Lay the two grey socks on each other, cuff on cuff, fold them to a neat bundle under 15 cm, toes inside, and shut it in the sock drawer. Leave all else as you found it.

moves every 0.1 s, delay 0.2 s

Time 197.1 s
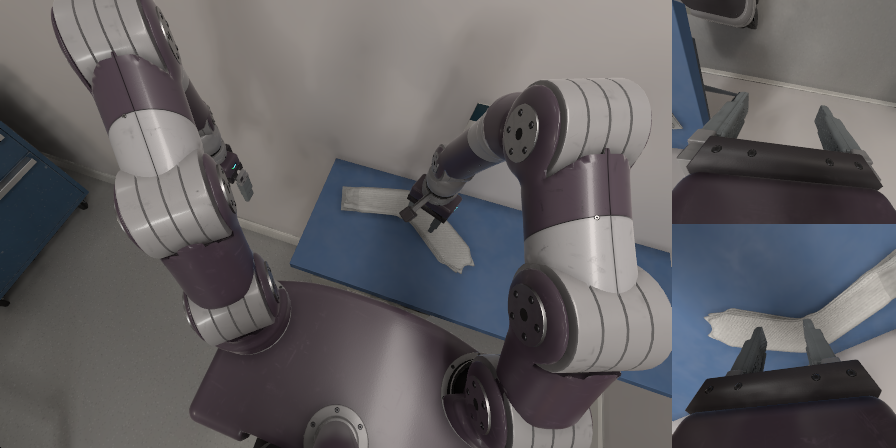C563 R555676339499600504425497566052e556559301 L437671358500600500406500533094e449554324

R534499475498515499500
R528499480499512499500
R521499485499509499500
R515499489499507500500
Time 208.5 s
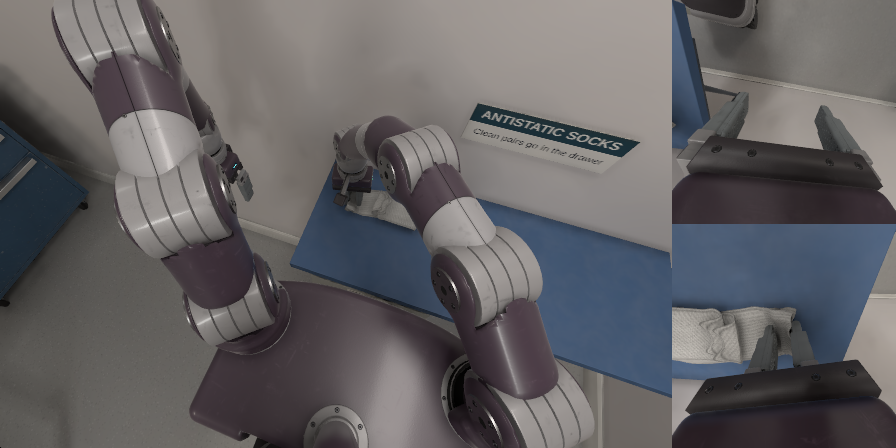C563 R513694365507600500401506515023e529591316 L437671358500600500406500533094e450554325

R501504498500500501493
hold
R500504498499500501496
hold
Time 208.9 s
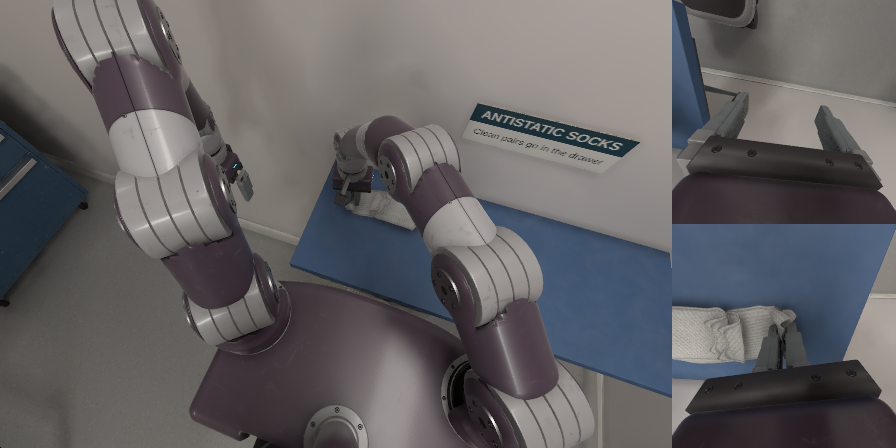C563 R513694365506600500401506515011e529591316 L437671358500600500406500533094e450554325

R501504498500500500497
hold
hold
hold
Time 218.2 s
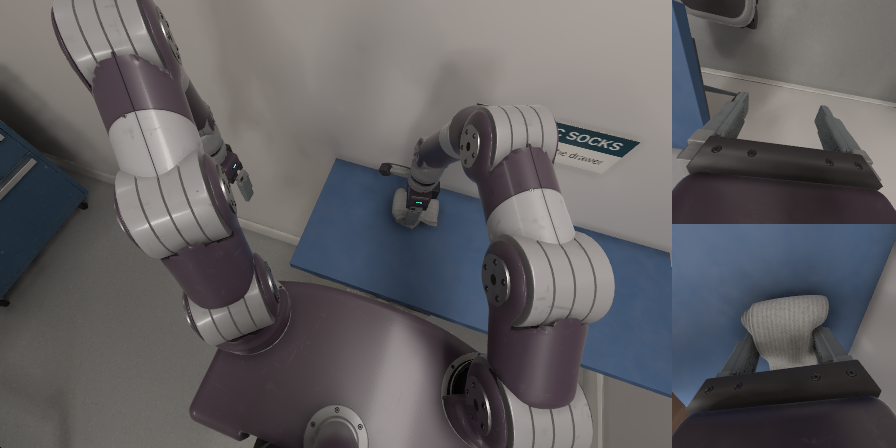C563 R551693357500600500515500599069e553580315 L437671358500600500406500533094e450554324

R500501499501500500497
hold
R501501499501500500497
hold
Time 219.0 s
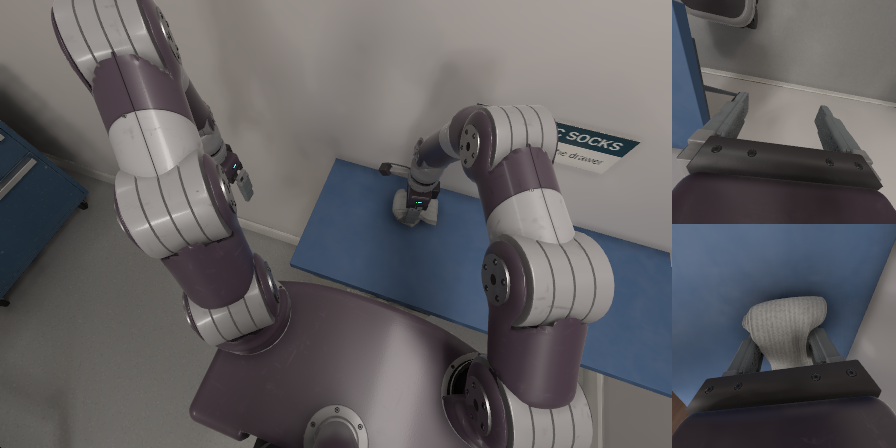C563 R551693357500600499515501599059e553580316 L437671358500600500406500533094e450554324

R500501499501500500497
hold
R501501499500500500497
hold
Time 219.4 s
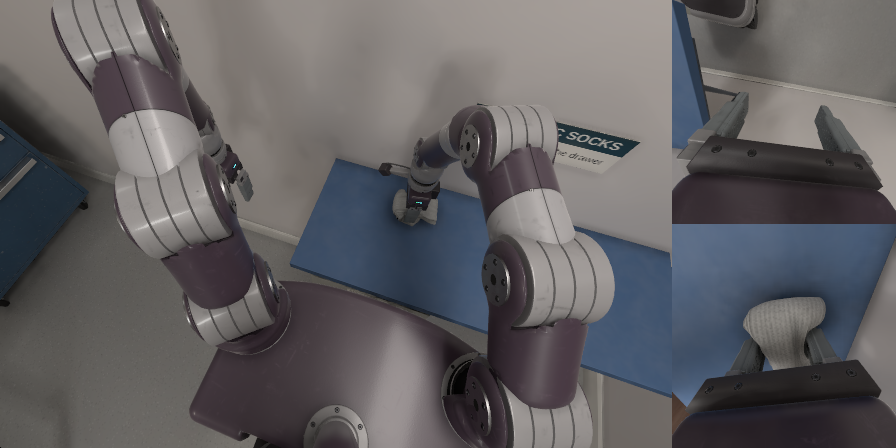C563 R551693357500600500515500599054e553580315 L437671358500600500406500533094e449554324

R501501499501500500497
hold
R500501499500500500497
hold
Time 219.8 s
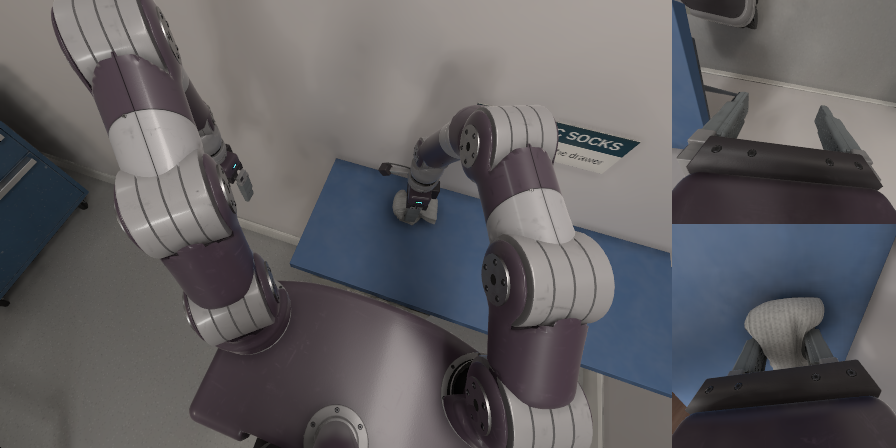C563 R551693357500600500515500599049e553580315 L437671358500600500406500533094e449554324

R501502499501500500497
hold
R501501498500500501497
hold
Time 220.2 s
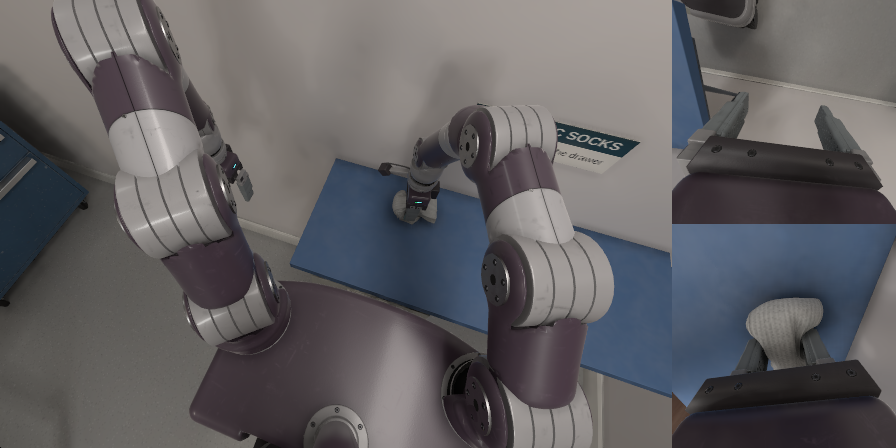C563 R551693357500600500515500599045e553580315 L437671358500600500406500533094e449554324

R501502499500500500497
hold
R500501499501500500497
hold
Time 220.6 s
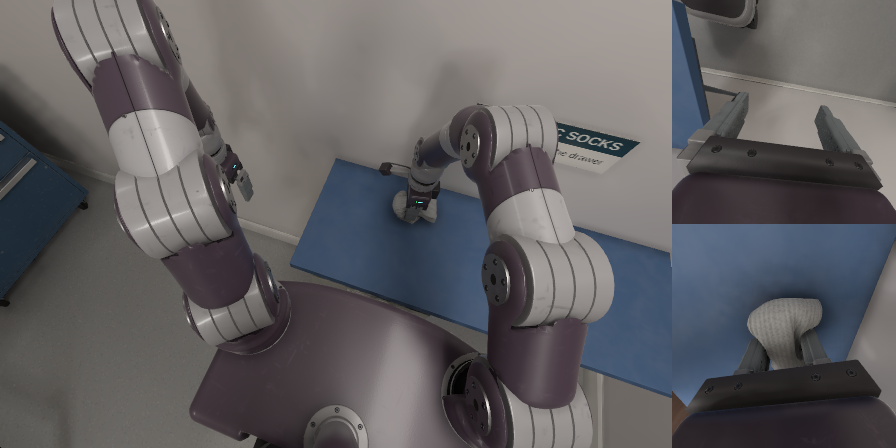C563 R551693357500600499515501599041e553580316 L437671358500600500406500533094e449554324

R501502499501500500497
hold
R501501498500500500497
hold
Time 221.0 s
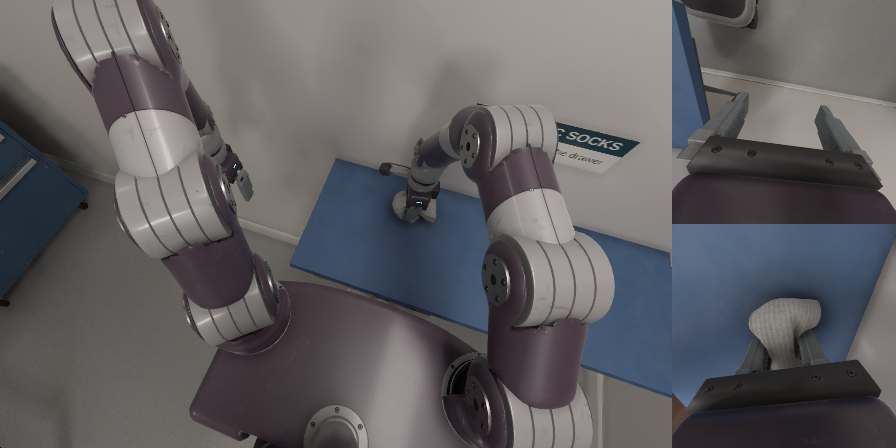C563 R551693357500600500515500599037e553580316 L437671358500600500406500533094e449554324

R501502499500500500497
hold
R500501499501500500497
hold
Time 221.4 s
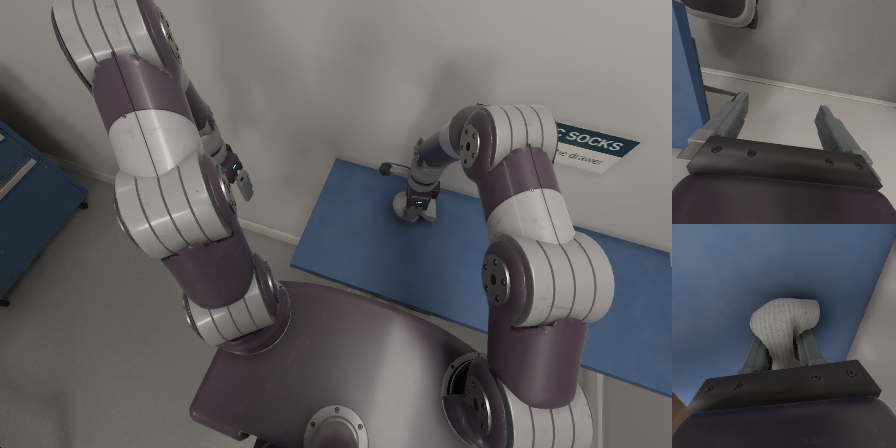C563 R551693357500600500515500599034e553580316 L437671358500600500406500533094e449554324

R501502499500500500497
hold
R501501498500500500497
R501498498
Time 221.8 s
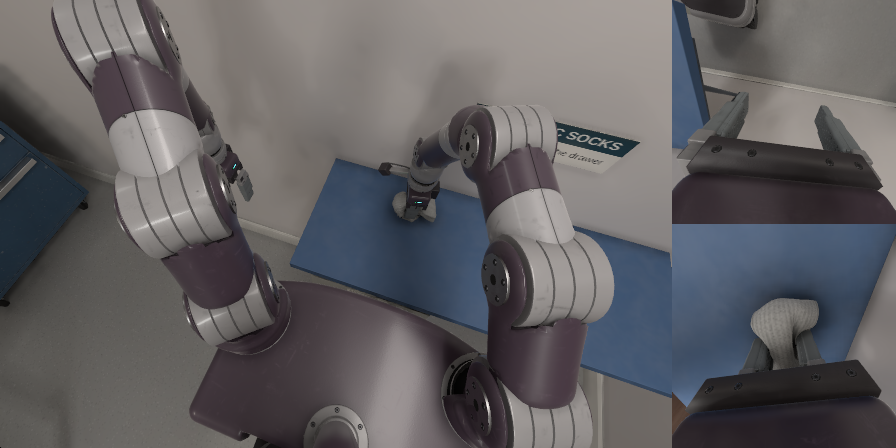C563 R551693357500600500515500599032e553580316 L437671358500600500406500533094e449554324

R501486499
R502472498
R504464495501504501500
R507465492500508500500
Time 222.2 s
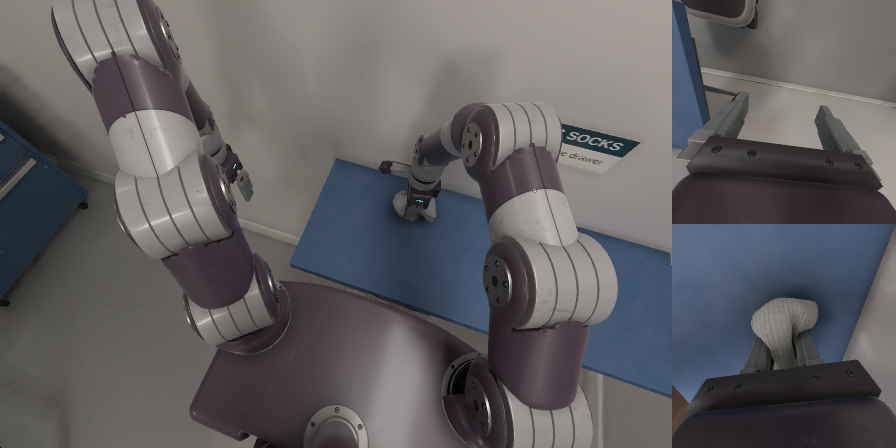C563 R551689357500600500515500599031e553579314 L437671358500600500406500533094e449554324

R509470491500511500500
R510476491500511500500
R508482492499508500500
R506487494499506500500
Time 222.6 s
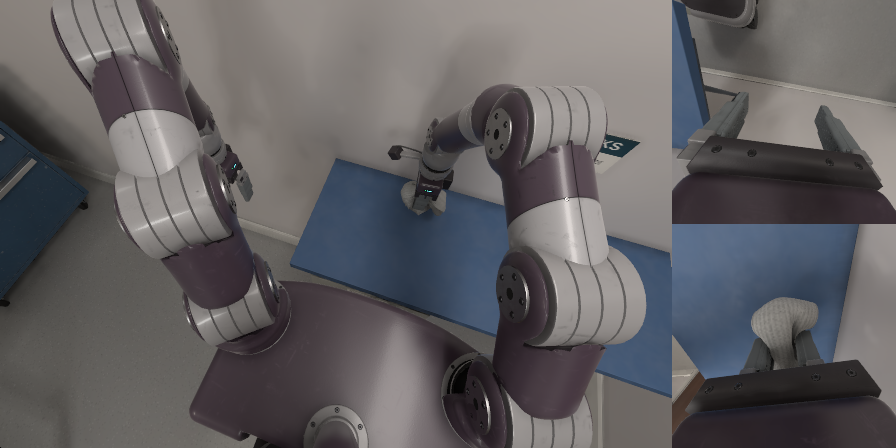C563 R554676354500600501526499596031e555568309 L437671358500600500406500533094e449554324

hold
hold
R500499499
hold
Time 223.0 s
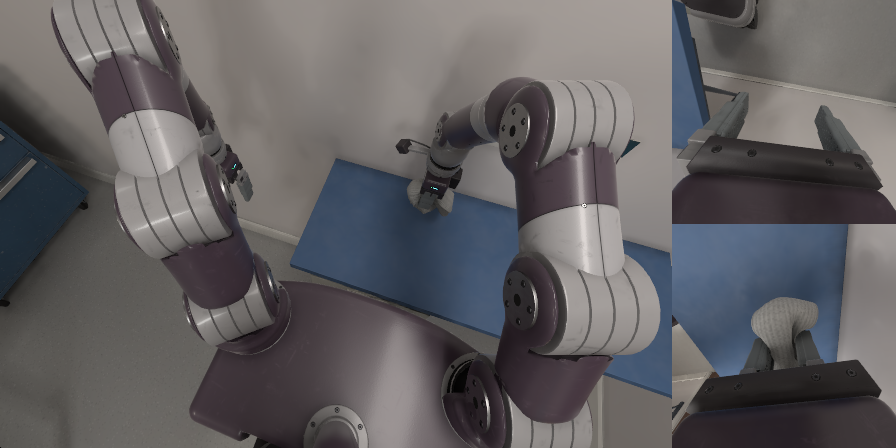C563 R556672353500600500533500594031e556564306 L437671358500600500406500533094e449554324

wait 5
B495499500
B486497500
B476494500
B465492500
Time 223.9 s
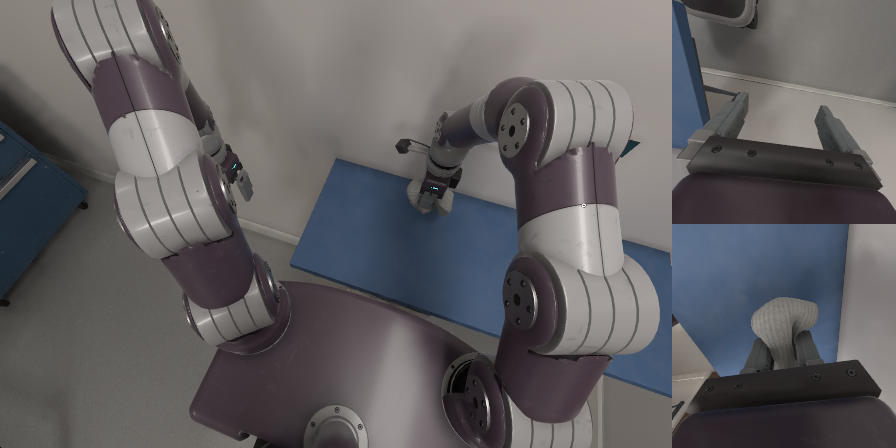C563 R555672353500600500533500594031e556564305 L437671358500600500406500533094e449554323

B455490500
B447488500
B441487499
B436486499
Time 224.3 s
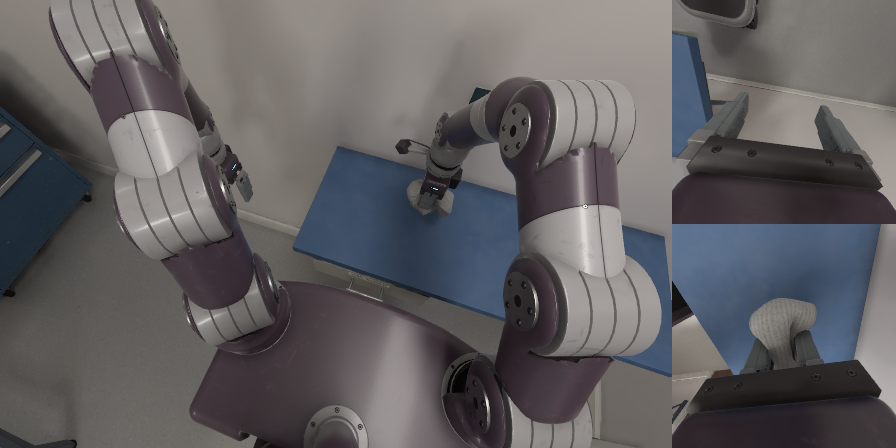C563 R555672352500600500533500594031e556563304 L437671357500600500406500533094e449554323

B433485500
B432484500
R501499499 B432485500
B434485500
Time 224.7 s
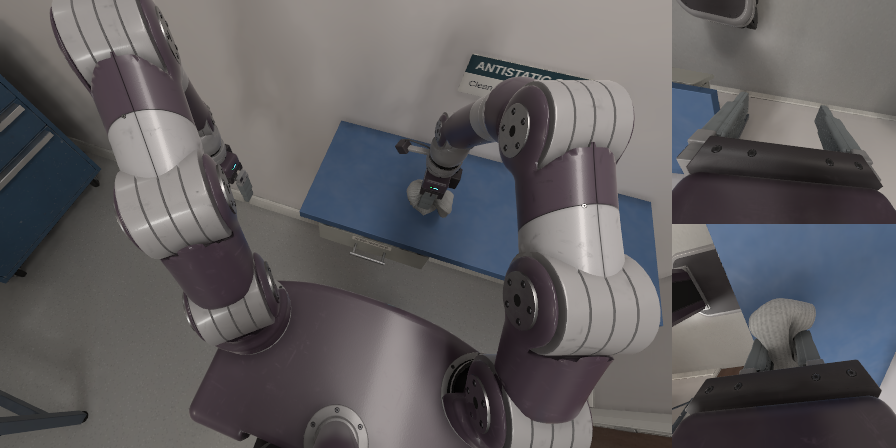C563 R555672352500600500533500594031e556563305 L437671358500600500406500533094e449554324

B440486500
B446488499
B453490499
B462491500
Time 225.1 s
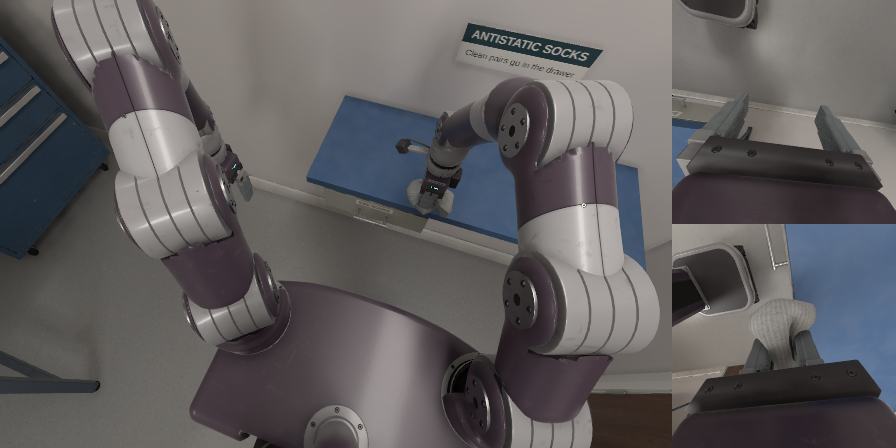C563 R556672353500600500533500594031e556564307 L437671359500600500406500533094e450554325

B472493500
B482496500
hold
hold
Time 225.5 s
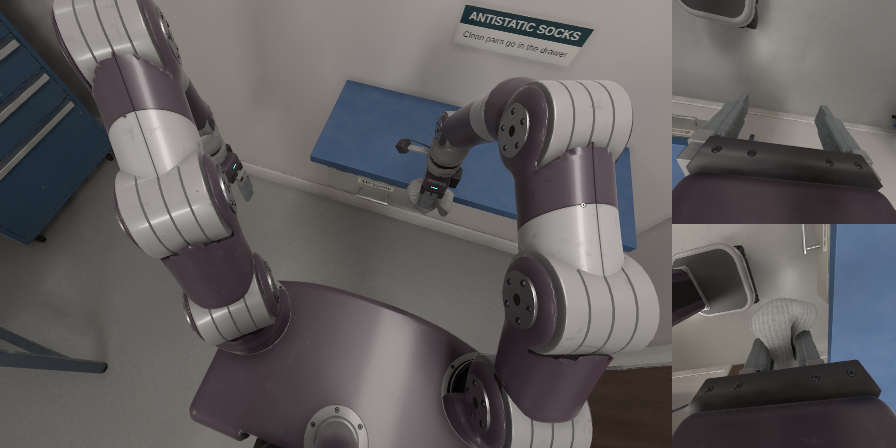C563 R556672353500600500533500594031e556564307 L437671359500600500406500533094e450555326

hold
hold
hold
L502499497501501500460
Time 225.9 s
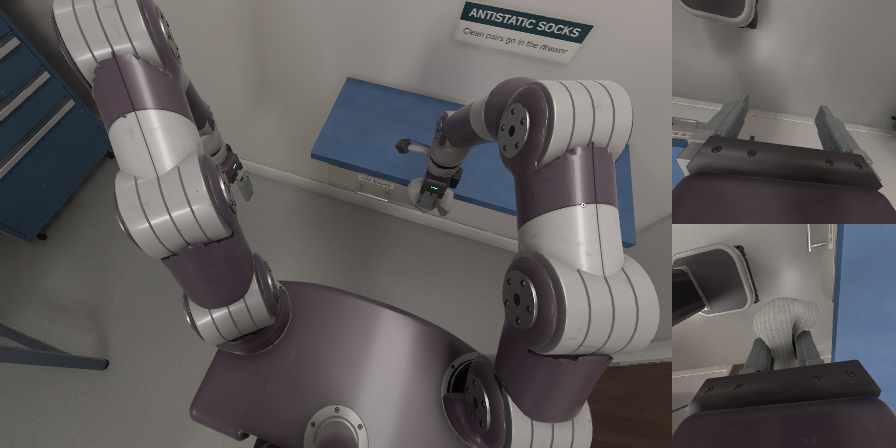C563 R556672353500600500533500594031e556564305 L437671358500600500406500533094e449555324

L510505501507507502460
L520511504513514505460
L528516506519519508473
L533518506522522508500
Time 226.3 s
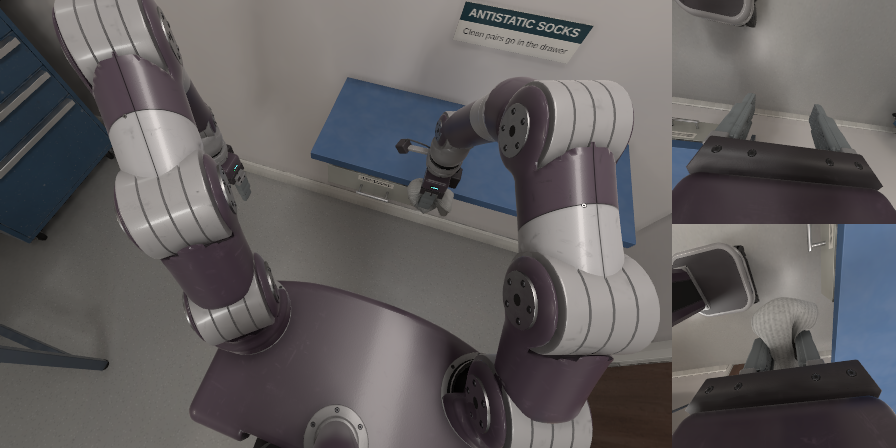C563 R556672353500600500533500594031e556564306 L438672359499600504407498537061e450554324

L536519507524524509500
L538519508525525509500
L538520508526525509500
L538520507526524509500e520547525
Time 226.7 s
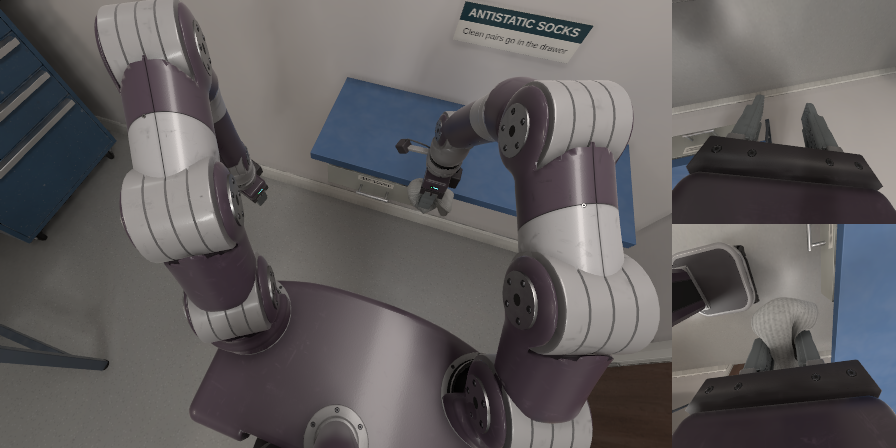C563 R556672353500600500533500594031e556564306 L450680362493594533423474559049e458559326

L541519506523523508500
L544518506519523506500
L549516507514526504500
L552515506508528502500
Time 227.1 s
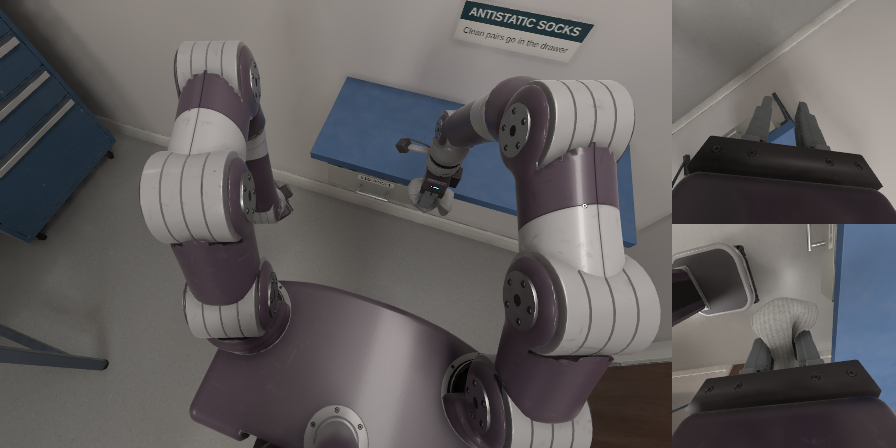C563 R556671353500600500533500594031e556563305 L466688366498577564451443566034e467575335

L555515506504529501500
L557515505502529501500
L558515505502530502500
L557515505503530502500
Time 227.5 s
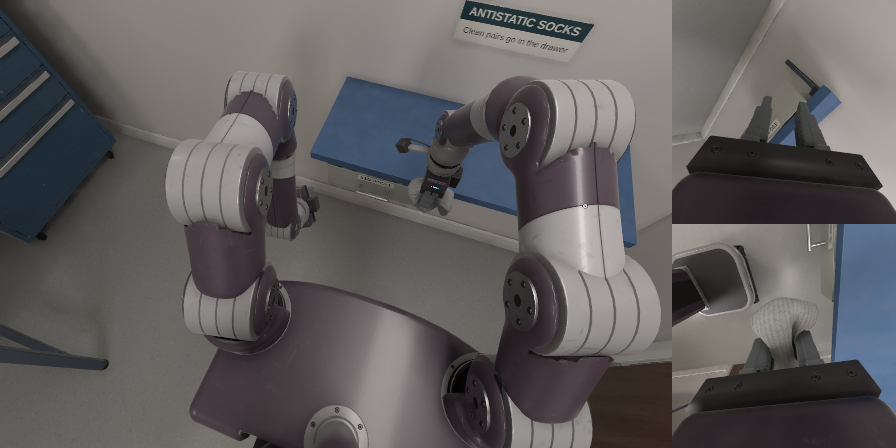C563 R555671353500600500533500594031e556563305 L487695369521568571480432571034e476588339

L552515504503529501500
L546516505502527501500
L541520511501518501500
L537524517
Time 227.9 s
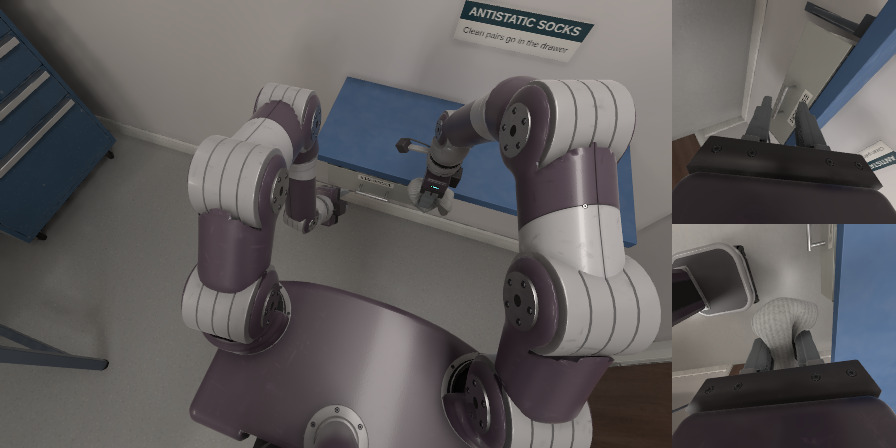C563 R555671353500600500533500594031e556563305 L510702372546566559511430570034e484595340

L529524518500502500500
L522522516
L515517512
L510512508
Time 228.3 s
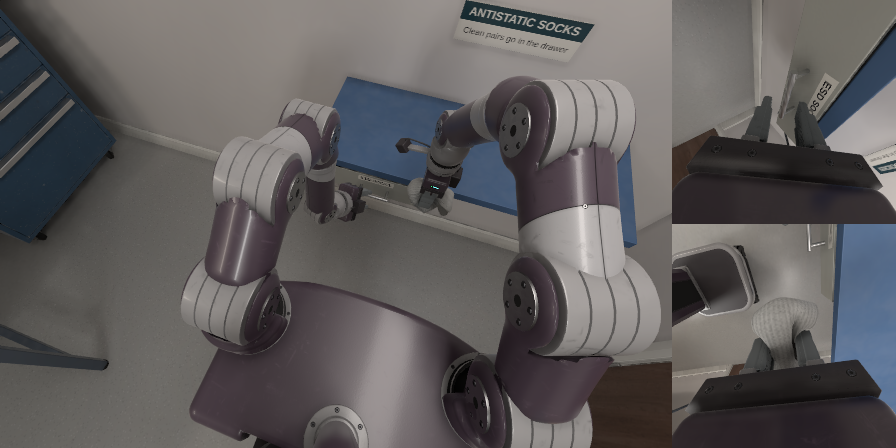C563 R555671353500600500533500594031e556563305 L524711377554566552523429567034e491605342

L505505505
hold
hold
hold
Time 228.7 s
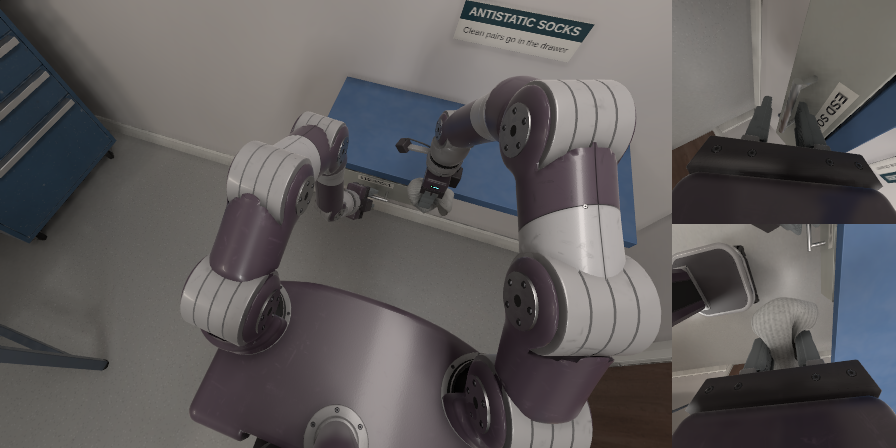C563 R555671352500600500533500594031e556563305 L530718382554566551523429567034e494611342

hold
L501498501500500500466
L502497502
L501497502
hold
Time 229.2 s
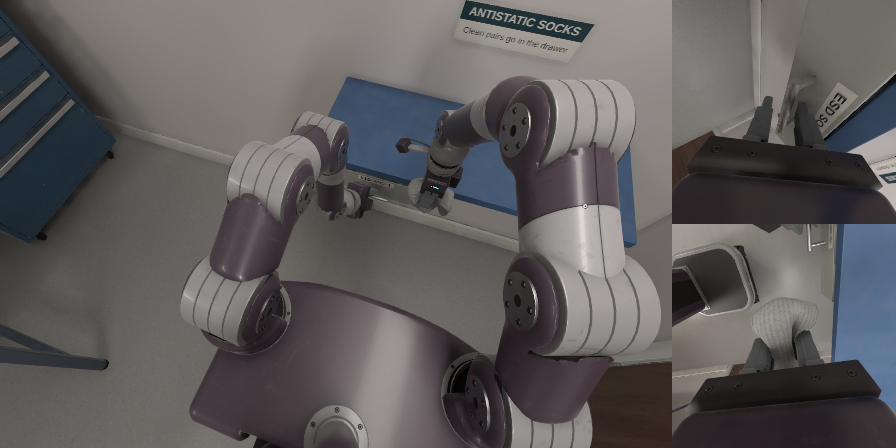C563 R555671353500600500533500594031e556563305 L530717383554566551523429567017e494611342

hold
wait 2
L495498485
L490498470
L486498458
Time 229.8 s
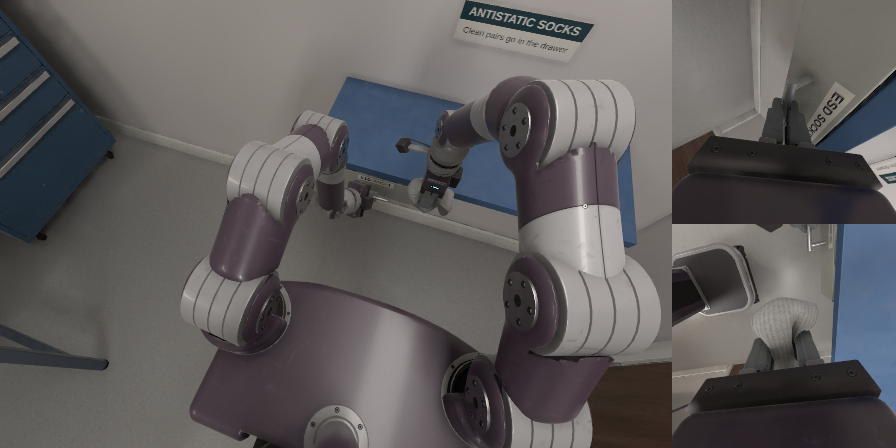C563 R555671353500600500533500594031e556563305 L530717383554567551523429567010e494611343

L484498454
L483498450
L483498450
L484498451
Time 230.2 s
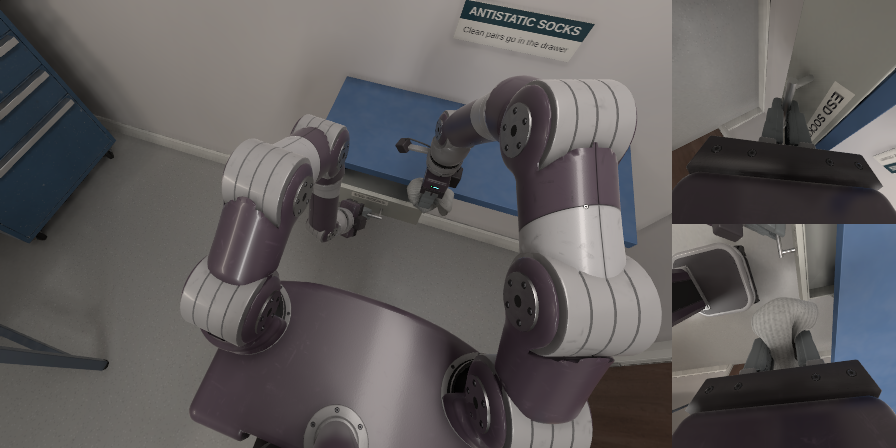C563 R555671352500600500533500594031e555563304 L524717365554566552523429566010e494610339

L485498453
L486498458
L488498464
L491498473
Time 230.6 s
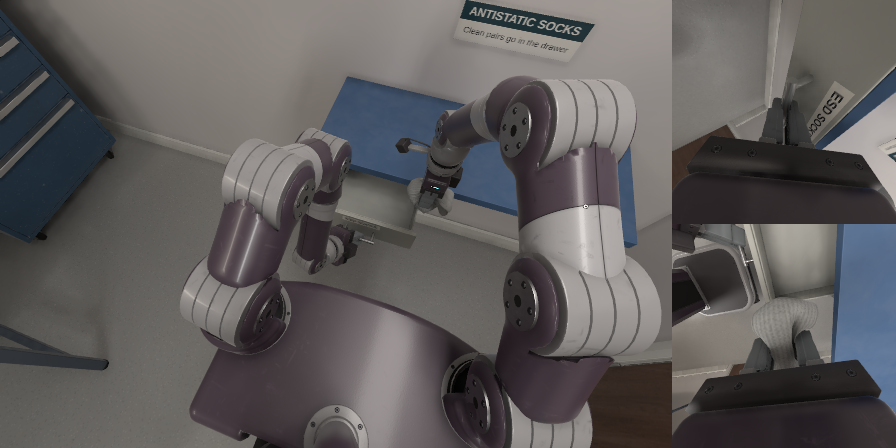C563 R555671352500600500533500594031e556563305 L518717348554566552523429566010e495613334

L494498480
L497498489
hold
hold
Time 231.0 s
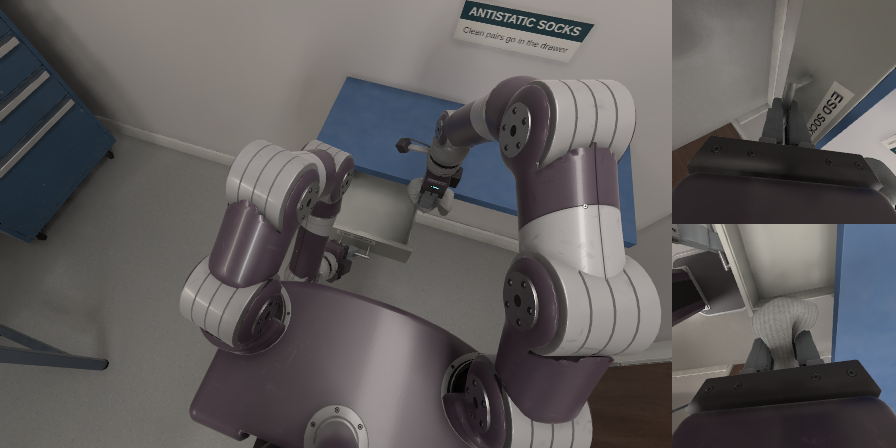C563 R555671352500600500533500594031e556563305 L514717337554566552523429567010e496616331

hold
R489503506
R477508514
R468512520
R465514521
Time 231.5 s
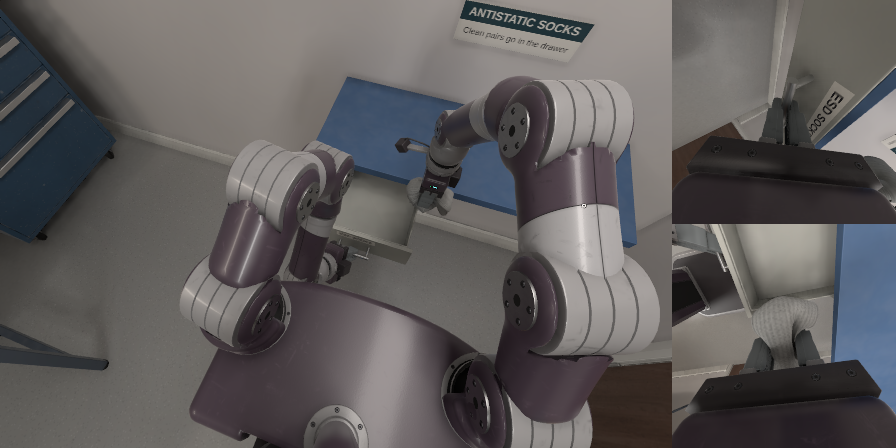C563 R554672354500600500533500594031e555564306 L514717336554567552523429567010e496616331

R464519522
R467526520
R476536514
R486544508
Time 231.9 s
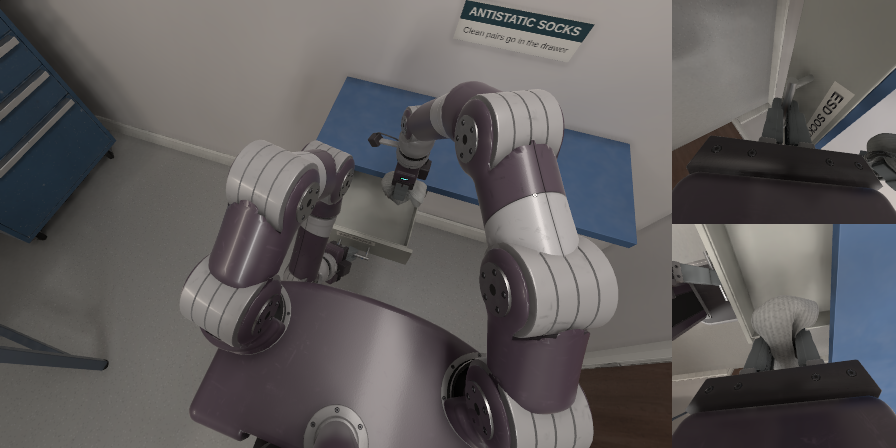C563 R540678363500600499533501594031e547574312 L514717336554567552523430567010e496616331

R494549503
R498549500
R500546499
R501542498
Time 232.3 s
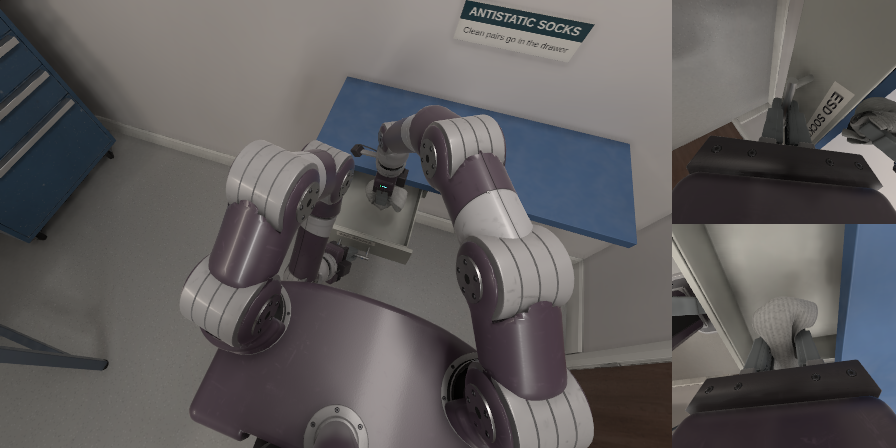C563 R533693367500600499533501594031e542590319 L514717336554567552523430567010e496616331

R501535498
R500528499
R500520499
R501514499
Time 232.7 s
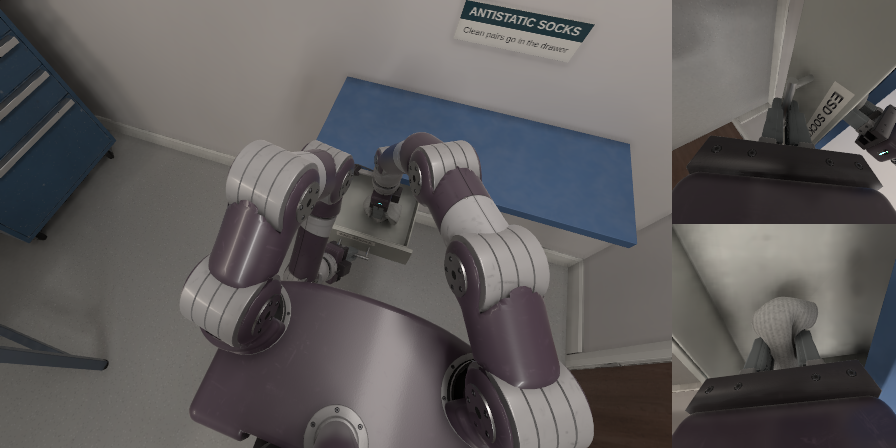C563 R533714367500600499533501594031e542605321 L514717336554567551523430567010e496616331

R501507499
R500502499501500500500
hold
hold
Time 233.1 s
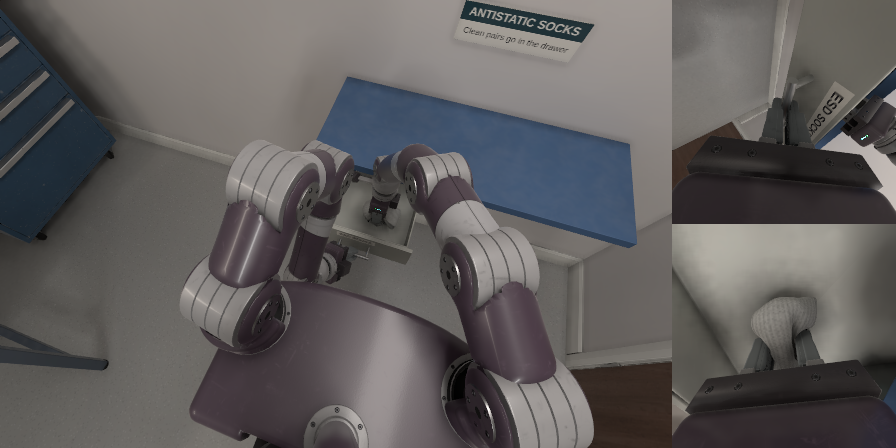C563 R533720367500600500533500594031e542611322 L514717336554567551523430567010e496616331

R501501499500500500540
R501501498500500500540
R500501498500500500540
R500500498500500500521
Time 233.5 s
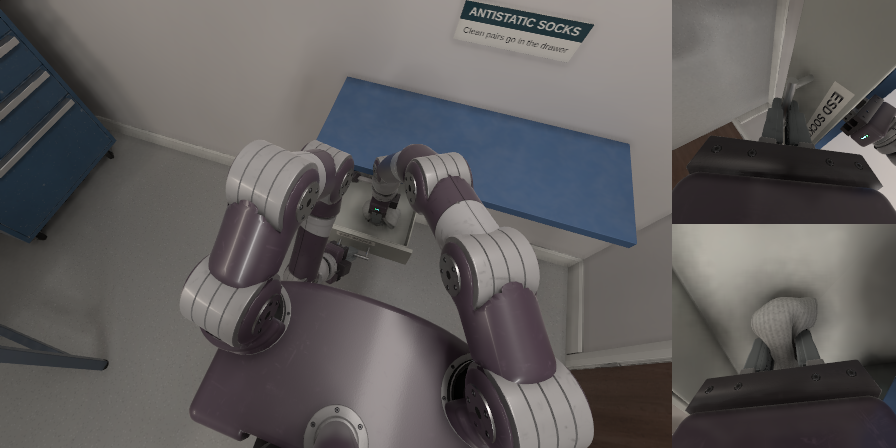C563 R533720368500600500533500594039e542611322 L514717336554567551523429567010e496616331

hold
hold
hold
hold
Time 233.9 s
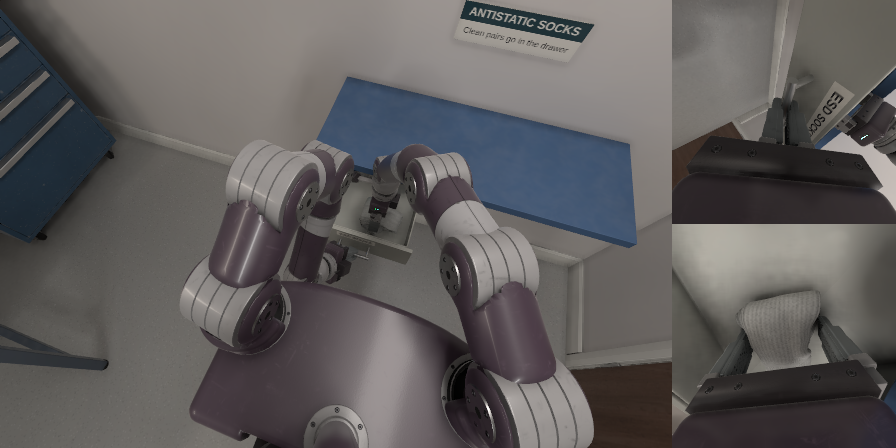C563 R533720367500600500533500594090e542611322 L514717336554567551523429567010e496616331

R501498499
R501490499
R500479498
R500468499
R500460499
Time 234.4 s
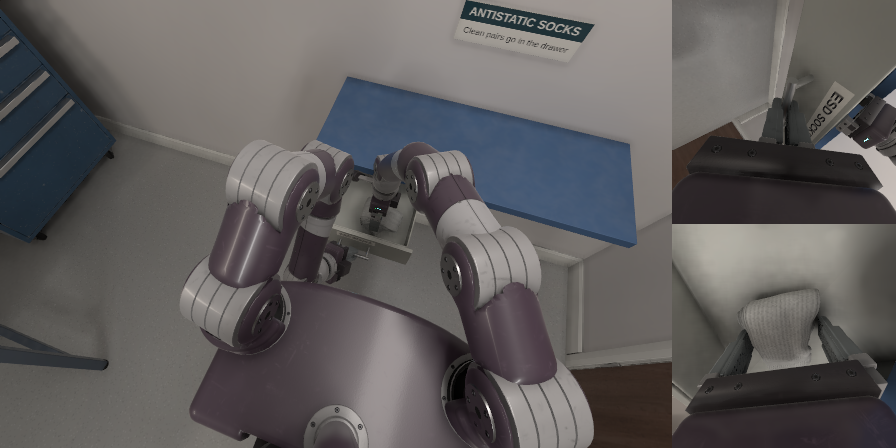C563 R533718367500600500533500594090e542610322 L514717336554567551523429567010e496616331

R500455499
R500453499
R500457499
R501463499
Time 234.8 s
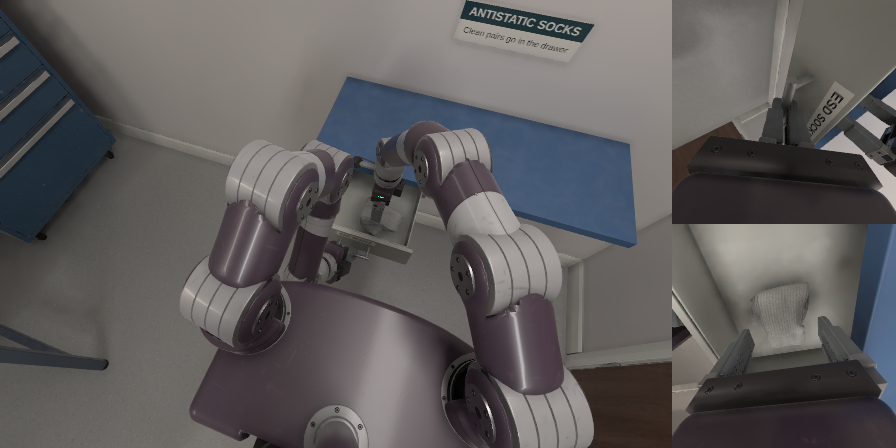C563 R533702367500600501533499594090e542596320 L514717336554567551523429567010e496616331

R501472499
R501480499
R500489499
R500496498500500500500
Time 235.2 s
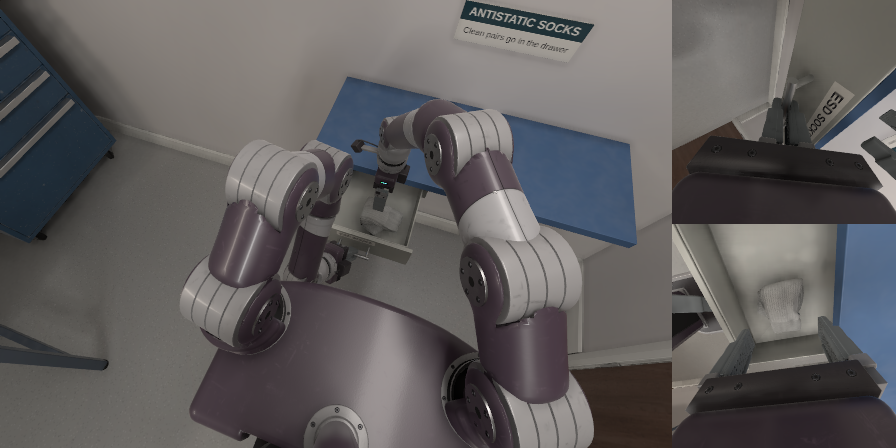C563 R533688367500600500533500594090e543584317 L514717336554567551523429567010e496616331

hold
hold
R508494490500497500500 L506498513
R517489481500494500500 L511498529
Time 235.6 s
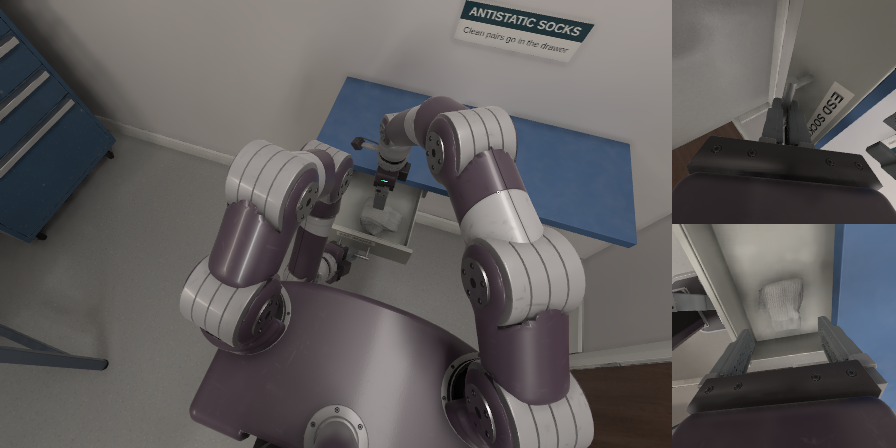C563 R533686367500600500533500594090e543582316 L514717336554567551523430567010e496616331

R524485475500492500500 L516498543
R527484471500491500500 L518498548
R528483469500491500500 L518498550
R528483469499491500500 L518498549
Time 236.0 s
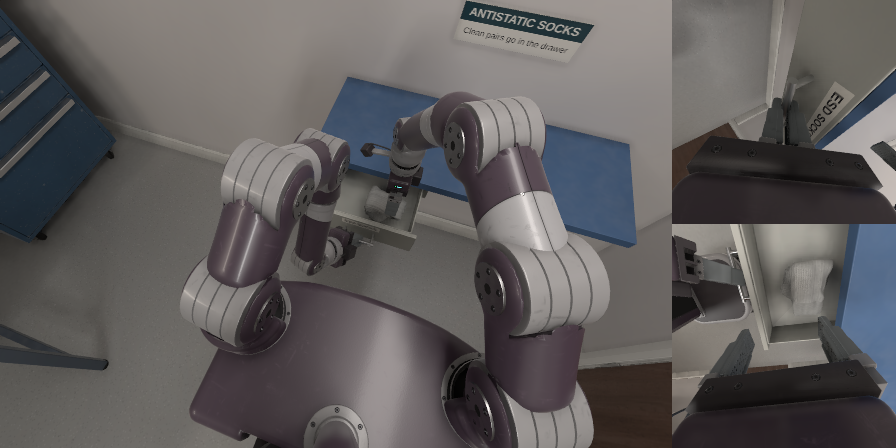C563 R540682360500600501524499597090e546576313 L519717349554567551524430567010e495613335

R527483470499491500500 L517498548
R525485473499491500500 L517498546
R521487477499493500500 L514498539
R517490481499495499500 L511498532
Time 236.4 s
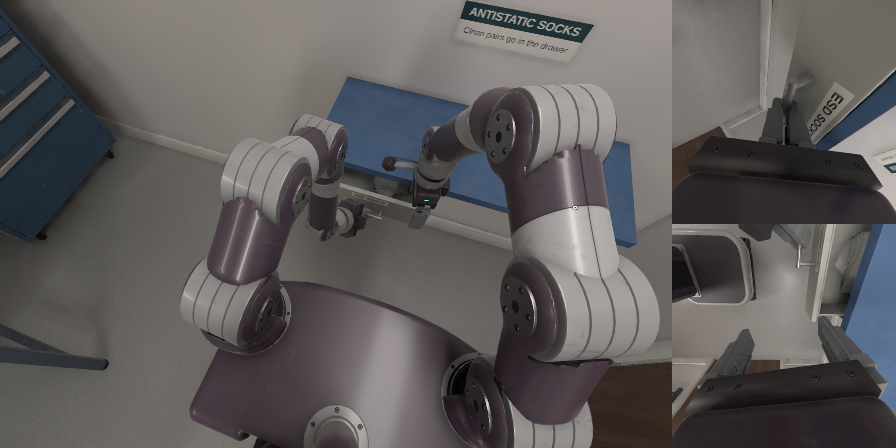C563 R551675348500600501512499599090e553564305 L526717370555567550524430567010e494610340

R512493486499496499500 L508498522
R508495490499497500500 L505498514
R504496494 L503498507
R502498497
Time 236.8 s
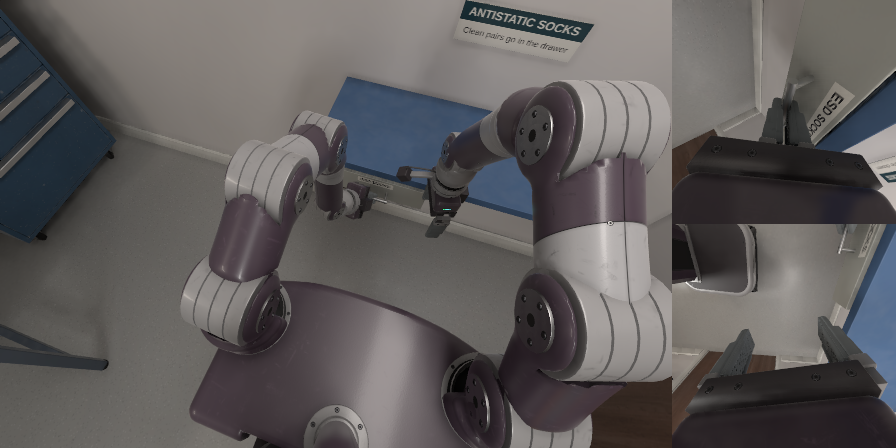C563 R557672341500600501505499600090e557559300 L530717382555567550524430567010e494610342

hold
hold
hold
L501498501501499500514
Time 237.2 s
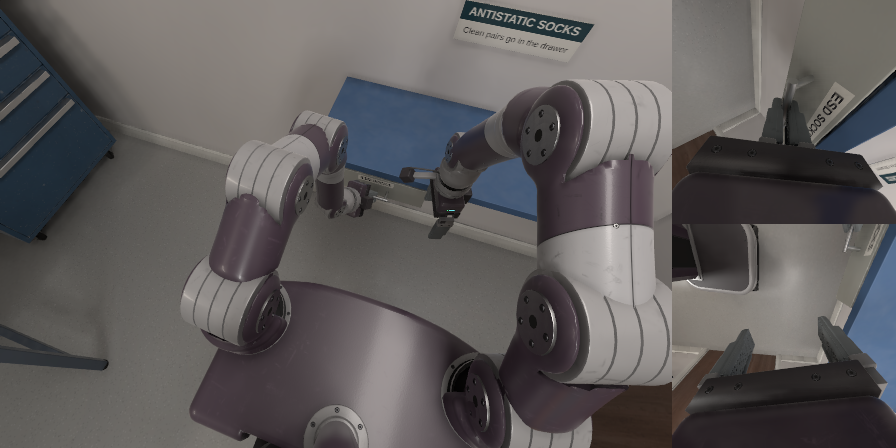C563 R558671340500600500504500600090e557558299 L530717383554567551524430567010e494610343

hold
hold
hold
hold
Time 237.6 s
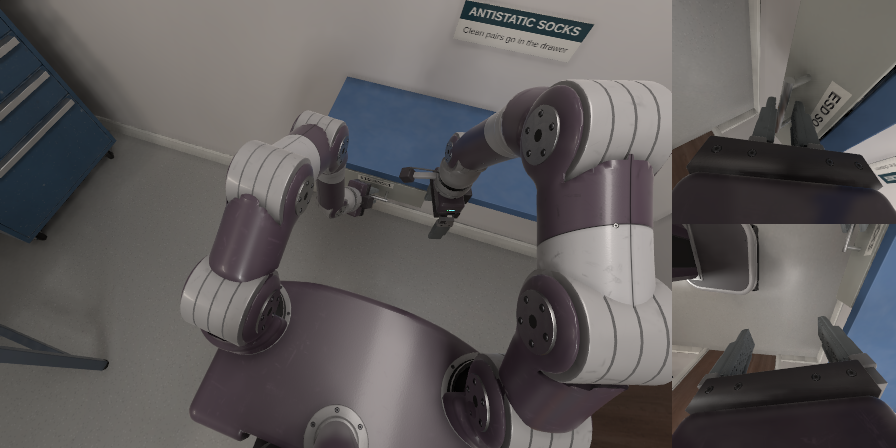C563 R558671340500600500504500600090e557558299 L531716384554566551523429567024e494610342

hold
L499498498
L493492492
L486484484
L481479476
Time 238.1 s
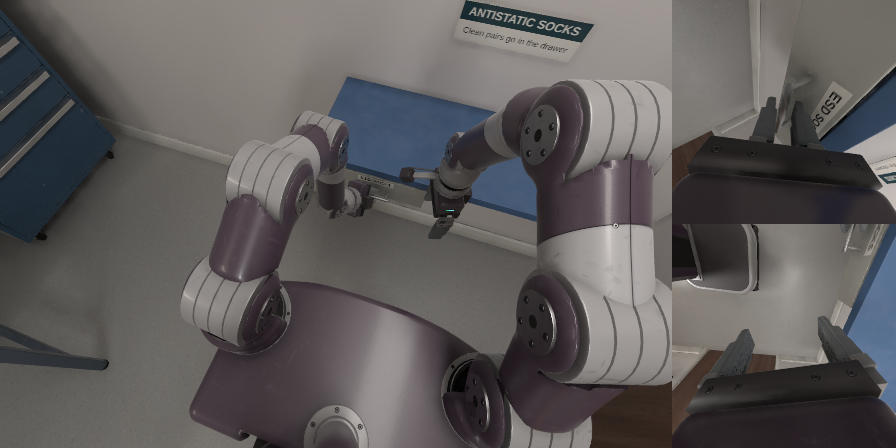C563 R558671340500600500504500600090e557558299 L530716383554566552523429567024e494610342

L478477471
L477477469
L478478469
L481481472
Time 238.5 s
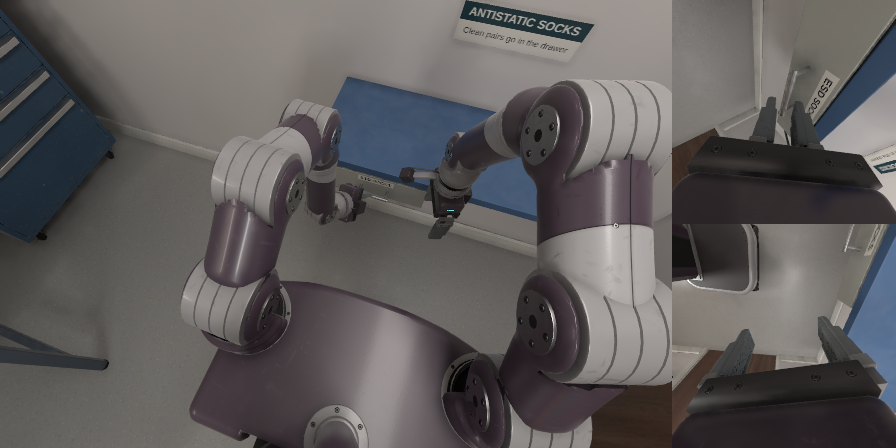C563 R558671340500600500504500600090e557558299 L524710376554567552523429567024e490602341

L484484476
L488487481e490491500
L491490486
L495495492
